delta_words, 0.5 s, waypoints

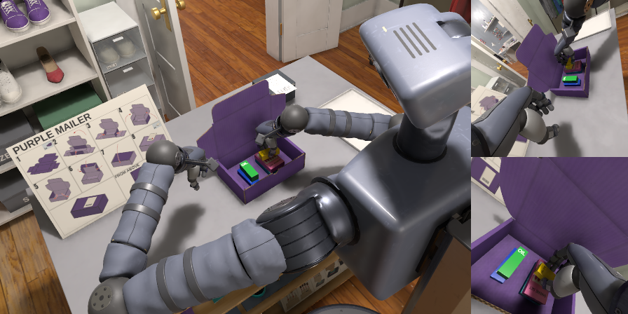R 22 916 879, 0 100 0, -58 1 82, 20, tips 16 32 124, 20 67 126, 5 66 124, -13 63 121, -28 65 109. L -166 814 693, 0 100 0, -25 0 -97, 29, tips 15 -25 125, 21 -69 125, 4 -68 125, -12 -69 122, -28 -71 110. Base. Camera 988, -6 73 68, 100 8 0

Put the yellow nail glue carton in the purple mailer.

R right 1 down 8 tipaway 0 close 15t501507498i500494498m500499500r500500500 L right 0 open 1t500500500i500500500m500500500r500500500 B500500500
